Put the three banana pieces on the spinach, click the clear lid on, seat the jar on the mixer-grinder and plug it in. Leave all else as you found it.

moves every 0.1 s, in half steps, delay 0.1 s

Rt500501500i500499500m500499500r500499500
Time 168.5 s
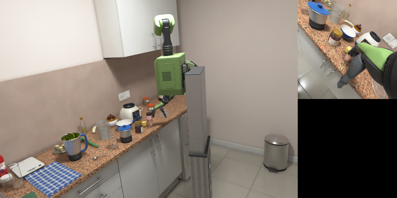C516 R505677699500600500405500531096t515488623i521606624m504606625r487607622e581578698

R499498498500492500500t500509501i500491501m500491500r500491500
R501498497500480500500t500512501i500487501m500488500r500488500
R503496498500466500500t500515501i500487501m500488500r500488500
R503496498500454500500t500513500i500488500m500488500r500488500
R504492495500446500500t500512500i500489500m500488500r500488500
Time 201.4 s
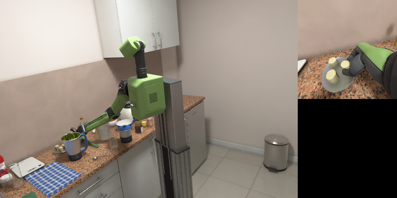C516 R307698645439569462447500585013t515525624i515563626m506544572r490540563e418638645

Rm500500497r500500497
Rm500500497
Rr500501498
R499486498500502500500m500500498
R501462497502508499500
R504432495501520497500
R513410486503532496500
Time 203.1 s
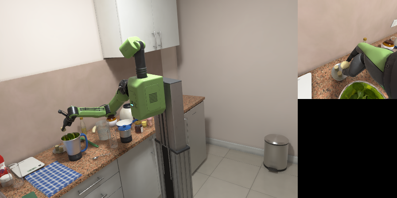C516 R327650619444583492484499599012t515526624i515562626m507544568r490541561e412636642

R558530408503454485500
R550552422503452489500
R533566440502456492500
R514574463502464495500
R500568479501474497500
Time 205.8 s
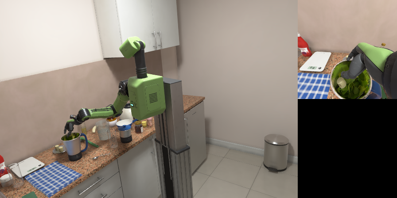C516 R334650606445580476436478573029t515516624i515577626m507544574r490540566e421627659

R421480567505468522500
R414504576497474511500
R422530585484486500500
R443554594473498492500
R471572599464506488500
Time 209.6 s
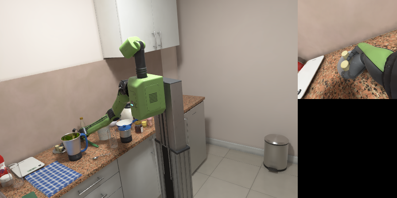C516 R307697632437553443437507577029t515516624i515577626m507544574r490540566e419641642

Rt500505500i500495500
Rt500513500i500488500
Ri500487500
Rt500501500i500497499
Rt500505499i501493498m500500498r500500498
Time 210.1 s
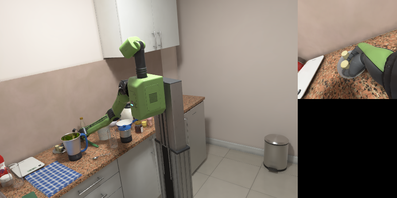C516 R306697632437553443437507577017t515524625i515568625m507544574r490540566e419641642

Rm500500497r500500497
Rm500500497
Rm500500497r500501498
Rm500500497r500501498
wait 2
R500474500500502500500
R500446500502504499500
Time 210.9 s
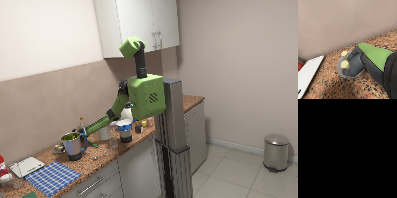C516 R306694632437554444437507578014t515526624i515566625m507544569r490541561e420640643

R504416507504514495500
R514406513507526492500
R518406515508538489500
R521420513508546489500
R520428507508550489500
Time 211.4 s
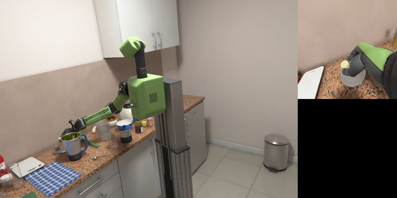C516 R310673636428562467463506593014t515526624i515566625m507544569r490541561e421630656

R519430496509548488500
R521424472509540483500
R529416445510530476500
R533422420509512472500
R537436406508494470500
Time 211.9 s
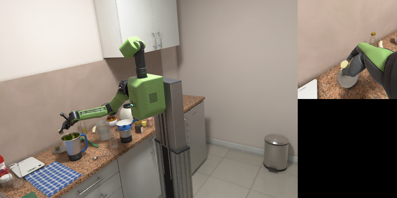C516 R316656628434574490488503599014t515526624i515565625m507544569r490541561e412633646

R546456401507480468500
R558472403507472468500
R573494413508470473500
R586516429509470475500
R588542448509470479500
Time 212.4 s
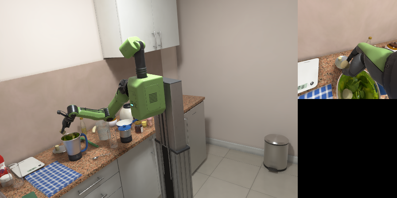C516 R336652605459590484465500594014t515526624i516565625m507544569r490541561e412640636

R579560465508470482500
R551572476507472487500
R522572486503474494500
R501562490501480497500
R499546494501486497500
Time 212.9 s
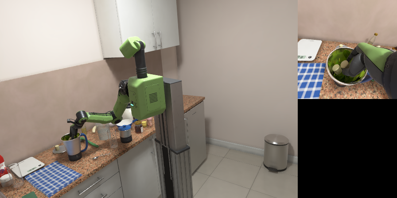C516 R345667601469593481447500585014t515526624i516565625m507544569r490541561e423646639

R497524495500492500500
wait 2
R502498499500500500500
hold
R500500500
Rt500501500i500499500m500500501r500500501
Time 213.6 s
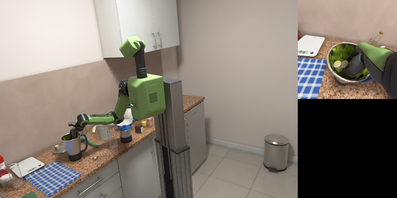C516 R344671600470593479444500583014t515526624i515566625m507544569r490541561e425646639

Rt500495500i500507500m500499503r500499503
Rt500491500i500511500m499500505r500499505
Rt500492500i499510500m499499503
Rm500500503
Ri500502500
Rm500501501
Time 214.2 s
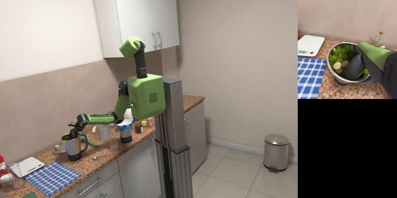C516 R344671600470593479444500583028t515517625i515577625m506543575r490540566e425646639

R502496499
R503474501503500501500
R504448503505502504500
R491424508504504511500
R472412516504506519500
R442422528499508528500
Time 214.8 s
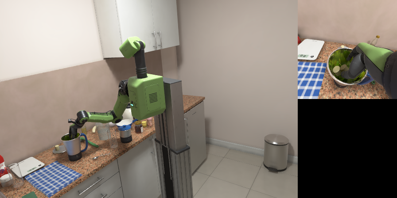C516 R342657602462591483446494584029t515516625i515577625m506544574r490540566e419642641

R418444541495508532500
R405474555492506534500
R406498569491502533500
R417528581492498527500
R432550591491494521500
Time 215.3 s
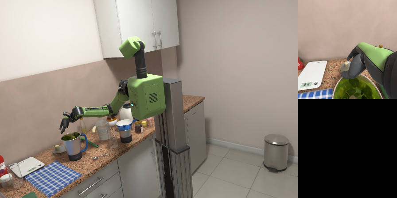C516 R321650614440578481452485587029t515516625i515577625m506544574r490540566e416630652

R450568595490492515500
R467576596488490511500
R481582598483490507500
R492582596480490505500
R497580584479492503500
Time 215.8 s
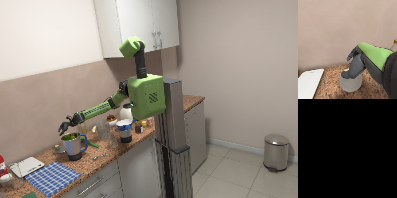C516 R310668637435568468447490584029t515516625i515577625m506544574r490540566e421621662

R496574566479494503500
R490564535485498502500
R486550508492500502500
R490528494
R495510496
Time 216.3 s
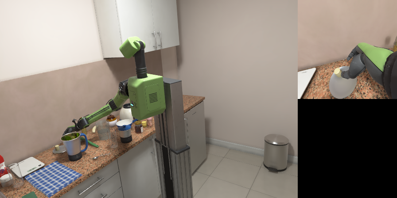C516 R308683647435562456444500583029t515516625i515578625m506544575r490540566e422629657

hold
hold
hold
hold
hold
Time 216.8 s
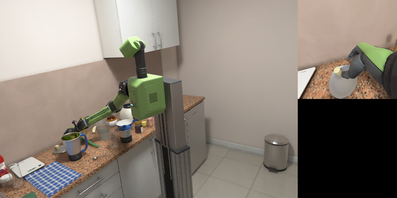C516 R308684647435562456444500583029t515516625i515578625m506544575r490540566e421630657

hold
hold
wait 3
R488508491500502500500
R474518482500504500500
R459530472498504501500
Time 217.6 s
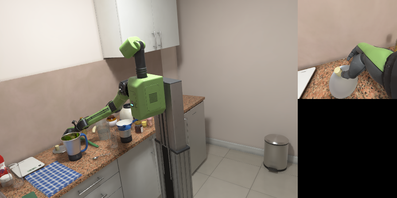C516 R306685646434562457445500584029t515516625i515578625m506544575r490540566e420632653

R452536472
R456540474500500500500
R466540480500498500500
R476532486
R485524490500498500500
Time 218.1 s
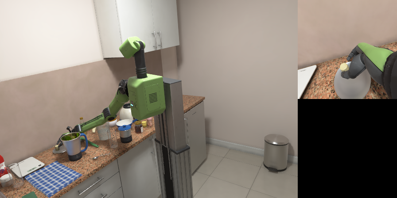C516 R296695639434561456445500584029t515516625i515578625m506544575r490540566e409638634

R491512496
R497504499
hold
hold
hold
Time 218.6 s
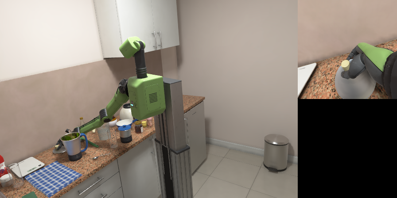C516 R295697639434561456445500583029t515516625i515578625m506544575r490540566e406638631

hold
R500500500500500500500t500509500i500492500
Rt500512500i500489500
Rt500512500i500489500
Rt500503499i500497499m500500499
Rt500505499i500495499m500500497r500500497
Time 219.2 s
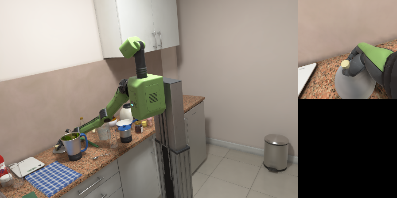C516 R295697639434561456445500583015t515526625i515569625m506544574r490540566e406638631

Ri500494499
Rm500500497r500500497
Rm500500497r500501498
Rt501505499m500500497r500501498
hold
hold
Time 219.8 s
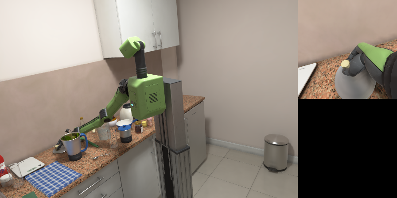C516 R295697639434561456445500583013t515527624i515567625m506544568r490541561e406638631

R500474500500502500500
R503444501501506497500
R514416508503516496500r500500499
R528408514503524494500
R540402514506534490500
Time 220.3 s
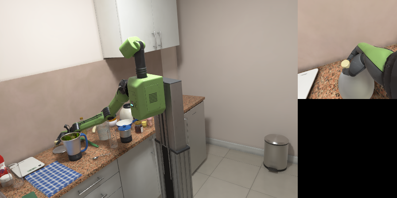C516 R297682641432564464453500589013t515527624i515567625m506544568r490541561e413635644

R549406509506544490500
R557408487507548487500
R564412462507544484500
R565422436506528483500
R563434417505512481500
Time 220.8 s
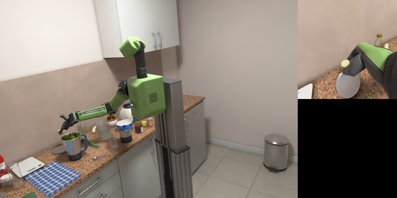C516 R314659634433574493487498599013t515527624i515567625m506544568r490541560e414630650

R560448402503496480500
R557458397502486478500
R559466396502478478500
R562476397503470480500
R571504414502468483500
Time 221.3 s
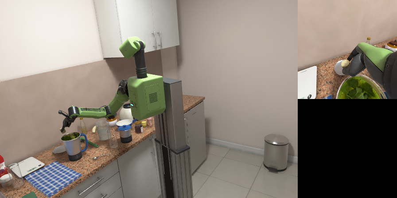C516 R330650609449585485471499596013t515528624i515567625m506544568r490541560e412637641

R576536439503472485500
R558562468503476489500
R526574485502478492500
R503568494500482496500
R497554495501486497500
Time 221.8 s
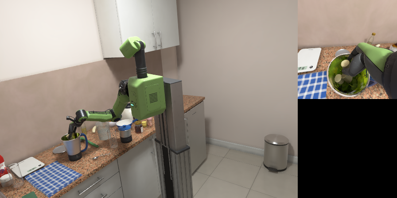C516 R340664604458588479454500589013t515528624i515567625m506544568r490541560e422643642

R497530495500490500500
hold
hold
hold
hold
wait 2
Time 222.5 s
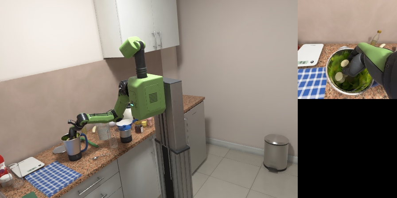C516 R340667603459588477451500587012t515528624i515567625m506544568r490541560e424643643

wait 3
Rt500499500i501500500m500500502r500500502
Rt500494500i500505500m500499504r500499505
Rt500492500i500507500r500499505
Rt500493500i500506500m500500503
hold
Ri500501500m500501502
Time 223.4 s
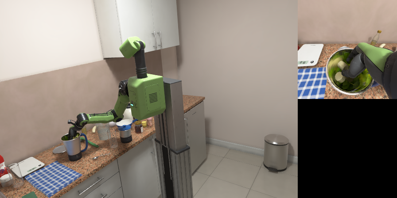C516 R340667603459588477451500587024t515520624i515574625m506543573r490540566e424643643

hold
R502492499
R504472500504502503500
R506446503505502504500
R507424505507504508500
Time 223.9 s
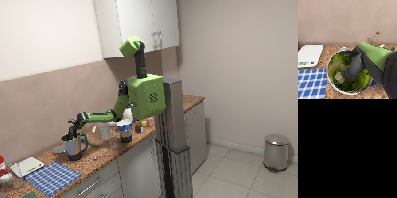C516 R341662603458588479451498587025t515519624i515575625m506544574r490540566e422642643

R498410505505504513500
R473408506501506518500
R445422508495508524500
R416446510486508528500
R402472513480504530500
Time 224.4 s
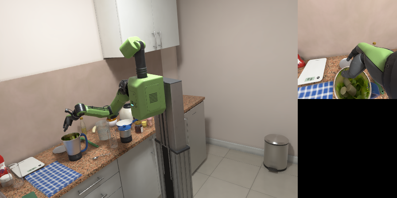C516 R328641605440577478458493590025t515519624i515575625m506544574r490540566e414635644

R399484515476502532500
R408486515477500529500
R420488513480498522500
R437490510486496517500
R454492508491498512500
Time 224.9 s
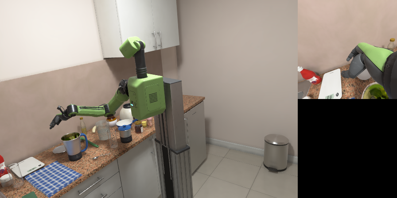C516 R308638607428561467458499591025t515519624i515575625m506544574r490540566e409632643

R470494508495498507500
R484498504
hold
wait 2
B500500499
B500500494
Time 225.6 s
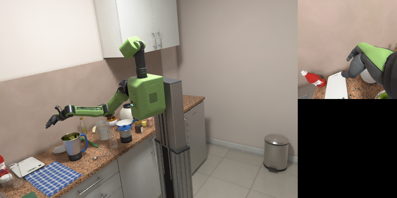C516 R303637608426557465457500590025t515519624i515575625m506544574r490540566e408632643

B500500487
B500500479
R502498503 B500500471
B500500463
B500500456
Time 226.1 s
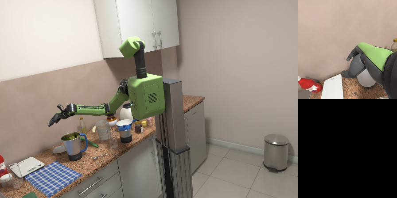C516 R307637624423557471465500594025t515519624i515575625m506544574r490540566e414631650

B500500450
B500500444
R503500501 B501500438
B501500432
R501500502500502500500 B501500426
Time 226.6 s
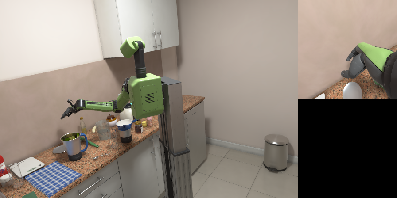C516 R319637657419557485482500598025t515519624i515575625m506544574r490540566e432631666

B500500422
B500500419
B501500416
R502498499 B501500414
B501500411
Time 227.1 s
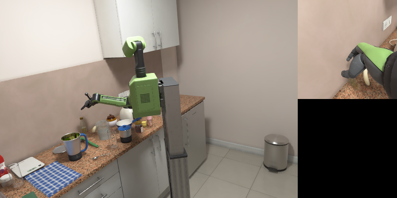C516 R350637704419557509511500599025t515519624i515575625m506544574r490540566e461631681

B501500411
B501500411
B501500410
B501500412
B501500413
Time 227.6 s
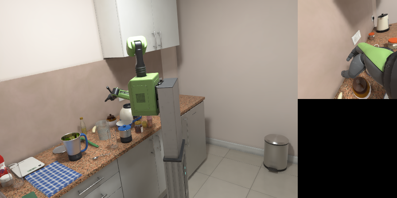C516 R399637744425557534541500591025t515519624i515575625m506544574r490540566e496631687

B500501415
B500501419
B501501423
B501501429
B501501433
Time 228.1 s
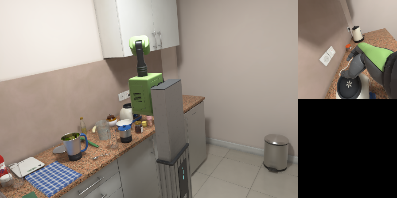C516 R452637765438557553565500576025t515519624i515575625m506544574r490540566e528631683

B501501438
B501501444
B501501450
R497500499 B500501458
B500501466
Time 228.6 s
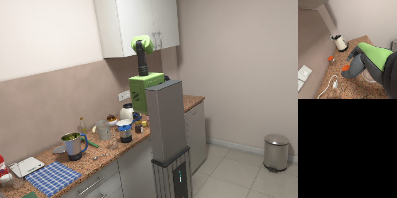C516 R492637771450557565579500561025t515519624i515575625m506544574r490540566e549632675

R497498499500500500500 B501501473
R497498499 B501501481
B501501487
hold
hold
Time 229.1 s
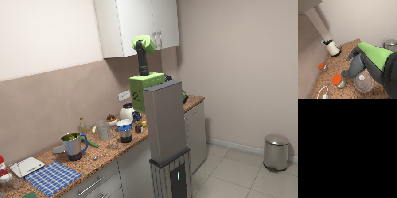C516 R506637771455558568584500555025t515519624i515575625m506544574r490540566e554632672

hold
R511518499t500496500i500505500 B500500500
R525540495
R540564494500498500500
R551578492500494500500
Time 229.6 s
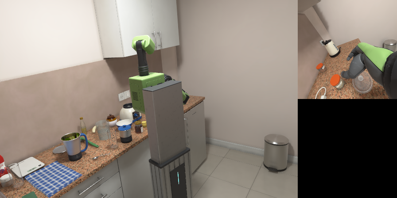C516 R509642770455558568584500555031t515516624i515579625m506544574r490540566e559631669

R557590491500488500500t500499500
R560594489500482500500
R566594486500474500500
R569590484497468499500
R559582487497470499500
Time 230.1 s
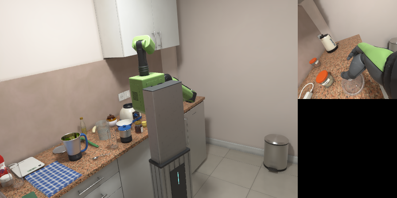C516 R524665768445558560574500567032t515514624i515579625m506544574r490540566e574624662

R541572491498476501500
R513560499
R493546508500498500500
R487524510
R493508504
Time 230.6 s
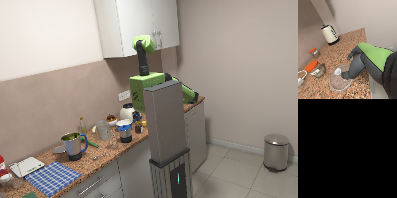C516 R530681767437558552565501576032t515514624i515579625m506544574r490540566e571631659

hold
hold
hold
hold
hold
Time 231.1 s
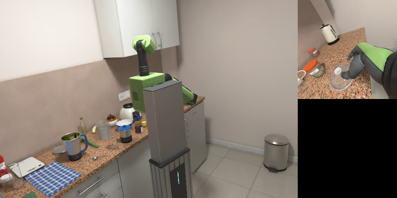C516 R530681768438558552565501576032t515514624i515579625m506544574r490540566e570631659

hold
hold
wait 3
R487508510500502500500
R475516521502504499500
R462526530
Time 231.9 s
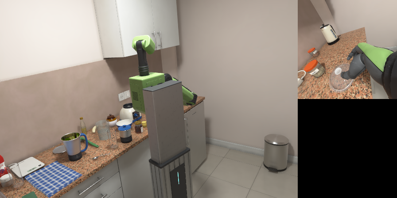C516 R528682769438558553566501576032t515514624i515579625m506544574r490540566e566634660

R456532536
R459538534
R469538526502498499500
R480532518
R486522512
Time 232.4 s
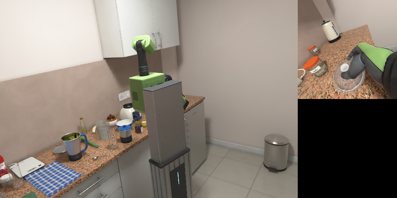C516 R519691776438558553565500576032t515514624i515579625m506544574r490540566e549642665

R493512508
hold
hold
hold
hold
hold
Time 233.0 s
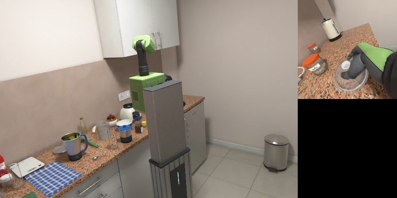C516 R518693778438558554565500576032t515514624i515579625m506544574r490540566e547642666

hold
R501498497
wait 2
R500500500
hold
Rt500505500i500495500
hold
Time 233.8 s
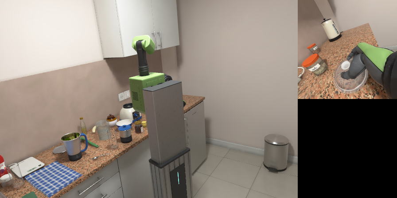C516 R518693778438558554565500576031t515515624i515578625m506544574r490540566e547642666

Rt500505500i500495500
Rt500504500i500495500
Rt500504500i500495500
Rt500504500i500495500
Rt499505500i499494500
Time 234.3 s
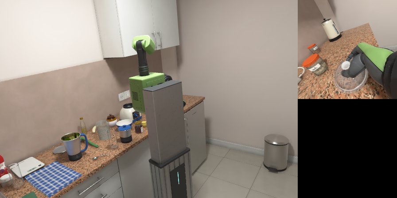C516 R518693777438558554565500576021t516521625i515571626m506544574r490540566e547642666

Rt499505500i499494500
Rt499501500i500493500
Ri501491499
Ri501490499
Rt500508499i501491498
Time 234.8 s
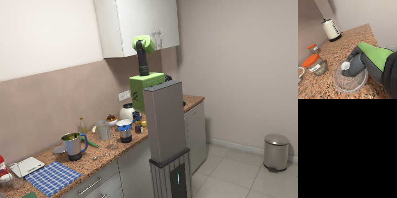C516 R518693778438558554565500576019t515521625i515567627m506544574r490540566e547642666

Rt501520495i502482494m500500497r500500498
Rt502531490i504473489r500500497
Rt503533489i505470488m500500497
Ri505470488m500500497r500500497
Rt503531490m500500497r500500497
Rm500500497
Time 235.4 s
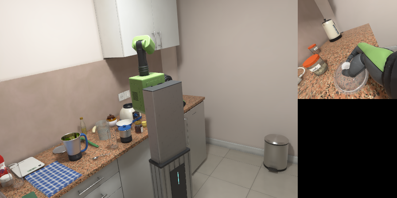C516 R518693778438558554565499576017t516523625i516566626m506544569r490540561e547642666

Rm500500497r500500497
R500490500
R500468500503500501500m500500497r500501497
R495438498505498502500t502527491i503473489m500500497
R482416489507496501500t502519495i501481494m500500497
